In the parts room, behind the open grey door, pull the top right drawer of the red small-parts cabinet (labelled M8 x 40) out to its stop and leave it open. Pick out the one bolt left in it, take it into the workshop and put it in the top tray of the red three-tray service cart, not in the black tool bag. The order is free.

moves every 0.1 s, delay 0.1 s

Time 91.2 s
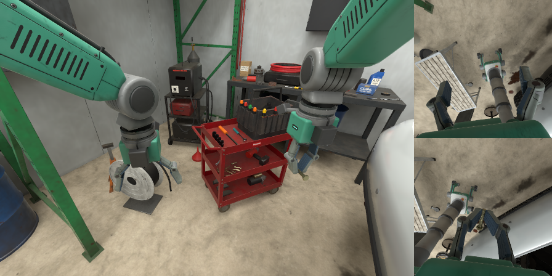C529 R551560333500600500599500517007e546454261 L464571329500600500599500517116e422470268 E490530

B576490496
B576490496
B576490496
B576490495
B576490495
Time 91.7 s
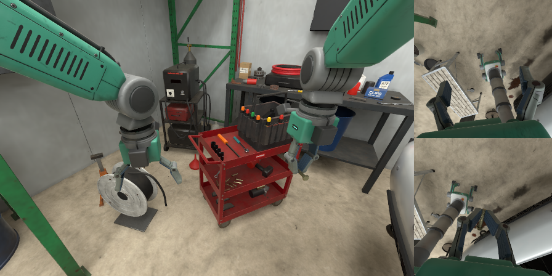C529 R551560333500600500599500517007e546454261 L464571329500600500599500517116e422470267 E490530

B576490496
B575490496
B574491496
B572491496
B572491496
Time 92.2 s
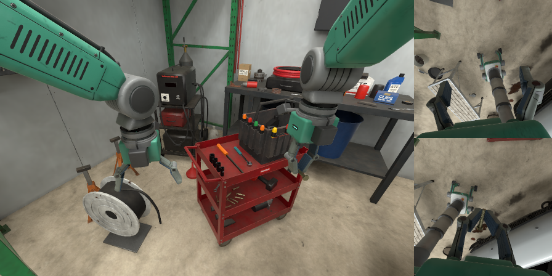C529 R551560333500600500599500517007e546454265 L464571329500600500599500517116e422470271 E490530

B570491496
B569491496
B568491496
B566491497
B564491497
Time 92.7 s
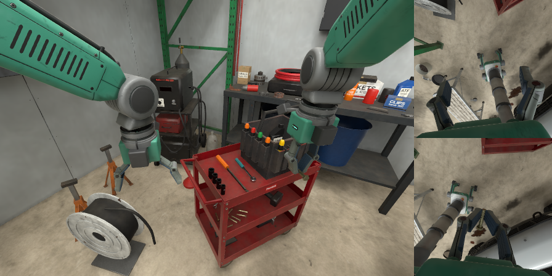C529 R551560333500600500599500517007e546454261 L464571329500600500599500517116e422470268 E490530

B562492496
B559493496
B557493497
B555493497
B552493497
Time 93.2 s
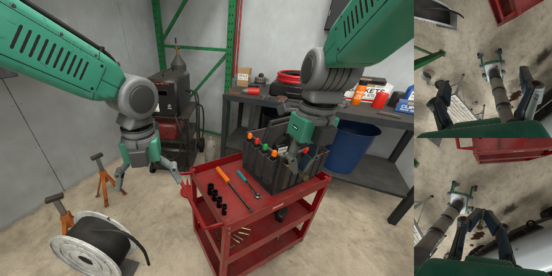C529 R551560333500600500599500517007e546454262 L464570329500600500599500517116e422470268 E490530

B549493497
B547494498
B544494498
B541495498
B537495498
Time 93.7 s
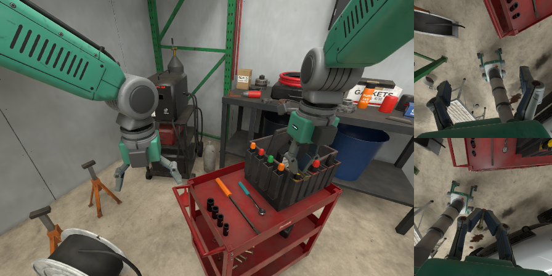C529 R551560333500600500599500517007e546454265 L464571329500600500599500517116e421470271 E490530

B535496498
B531496498
B528496498
B524497499
B521497499
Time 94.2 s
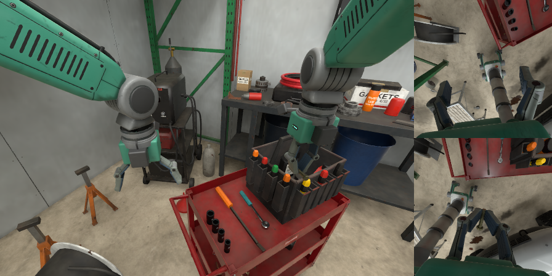C529 R551560333500600500599500517007e546454263 L464571329500600500599500517116e422470270 E490530

B517498499
B514498499
B511499499
B507499500
hold
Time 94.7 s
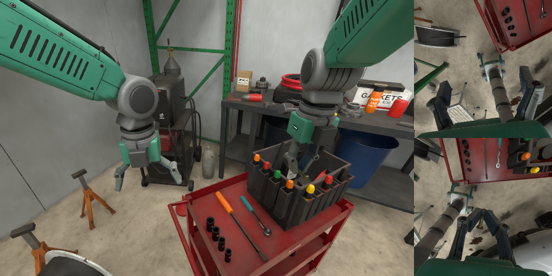C529 R551560333500600500599500517007e546454264 L464571329500600500599500517116e421470271 E490530

hold
hold
hold
hold
R496508503500499500500
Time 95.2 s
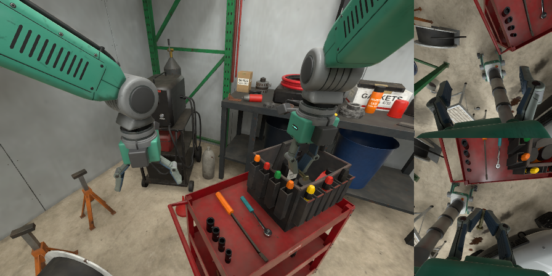C529 R551560333500600500599500517007e546454265 L464570329500600500599500517116e421470272 E490530

R493518507500498500500
R490529512500496500500
R488537517500495500500
R486542519501495500500
R485544519501494500500
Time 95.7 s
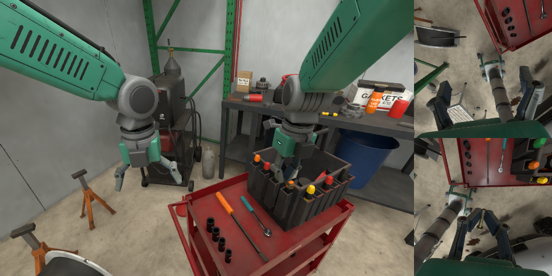C529 R547575340500600499597500522007e545460277 L464571329500600500599500517116e422470272 E490530

R484545519501494500500
R485546519501494500500
R485546519501494500500
R484545520501494501500
R484545520501494501500
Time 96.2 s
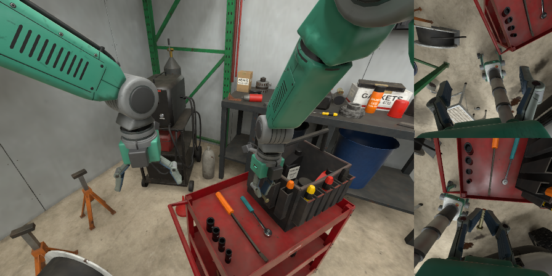C529 R539601351500600499594500533007e541477297 L464571329500600500599500517116e422470271 E490530

R486545518501495500500
R487546516501495500500e489547524
R488547515501495500500
R490548512501496500500
R493548509501497500500
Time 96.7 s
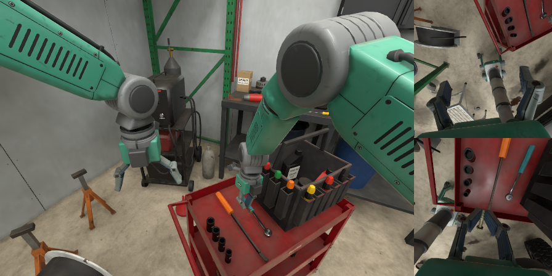C529 R532627360500600499591500542007e537500311 L464570329500600500599500517116e422469271 E490530

R495550506501498500500
R497550504
R498551502501499500500
R500550500
R500548499
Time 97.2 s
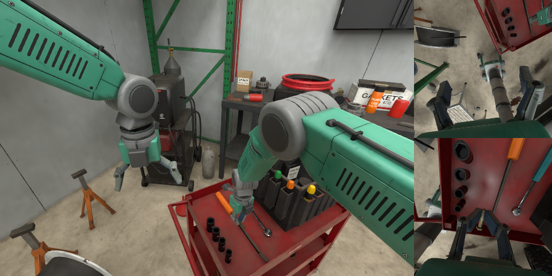C529 R530655363500600499589500545007e536526318 L464570329500600500599500517116e422469271 E490530

R500543499
R501532499
R501520499
R500509499
hold
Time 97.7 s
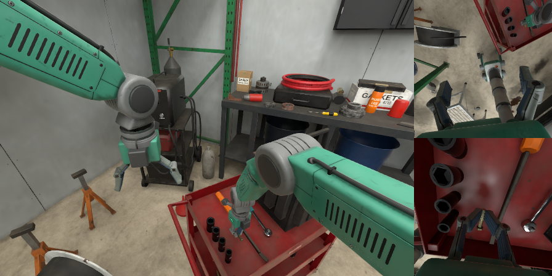C529 R530674363500600500589500545007e538547318 L464570329500600500599500517116e422469271 E490530

R500499499
hold
R500498499
hold
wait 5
R500507499
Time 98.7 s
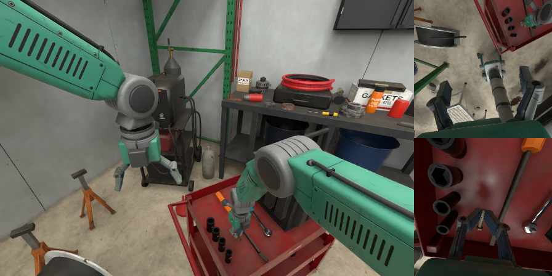C529 R530674363500600500589500545007e538548318 L464570329500600500599500517116e422469271 E490530

R500517498
R500522498
R500520499
R500515498
R500510498
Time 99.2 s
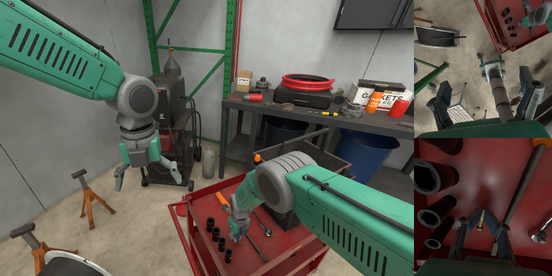C529 R530683363500600500589500545007e539558316 L464570329500600500599500517116e422469271 E490530

R500504499
R500501498
hold
hold
R500498499500500500521
hold
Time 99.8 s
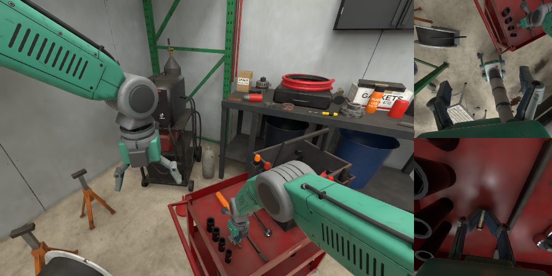C529 R530687363500600500589500545007e539562316 L464570329500600500599500517116e422469271 E490530

hold
hold
hold
hold
R500493499
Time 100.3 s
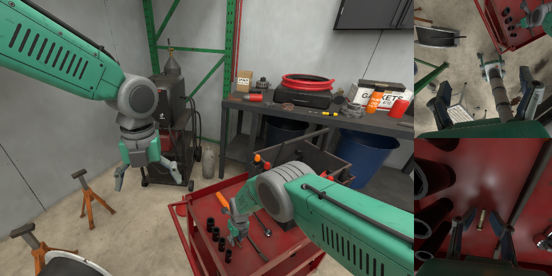C529 R530687363500600500589500545029e539562316 L464570329500600500599500517116e422469271 E490530

R500486499
R500476499
R500467498
R500459498500500500503
R500455496
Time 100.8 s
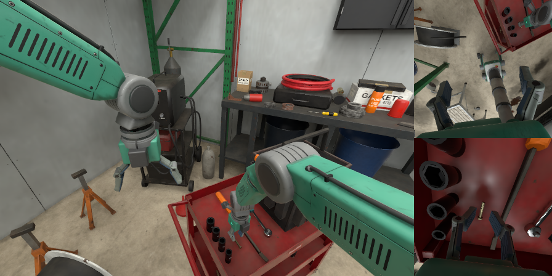C529 R530675363500600500589500545029e538551318 L464570329500600500599500517116e422469271 E490530

R501454493500500500517
R502454491e495457498
R502456489499500500525
R501461489
R501469490499500500506
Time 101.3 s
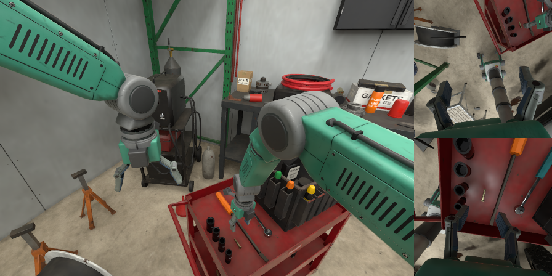C529 R530652359500600501589500545056e536526318 L464570329500600500599500517116e422469271 E490530

R501477493
R501486496
R501493498
hold
R500499499
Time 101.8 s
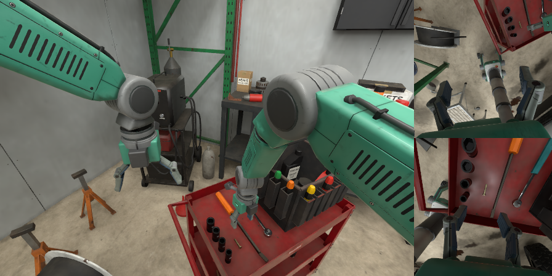C529 R531644357500600500589500545062e536515316 L464570329500600500599500517116e422469271 E490530

hold
hold
hold
hold
hold
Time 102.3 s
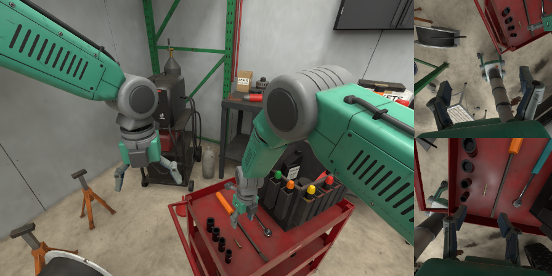C529 R531644357500600500589500545062e536515316 L464570329500600500599500517116e422469271 E490530

hold
hold
hold
hold
hold
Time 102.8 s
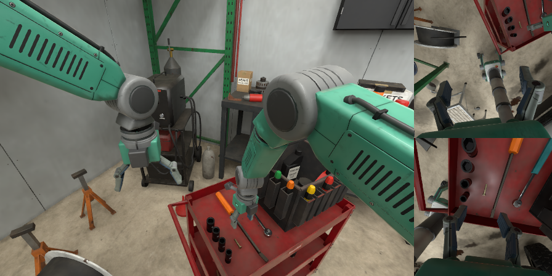C529 R531644357500600500589500545062e536515316 L464570329500600500599500517116e422469271 E490530

done
